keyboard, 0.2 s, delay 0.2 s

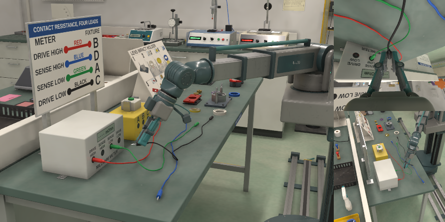R -74 438 1106, -49 86 -14, 27 -1 -96, 11. Base. Camera 530, 0 30 95, 100 0 0

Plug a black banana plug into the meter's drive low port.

> a15 f12 w23 e11 x10
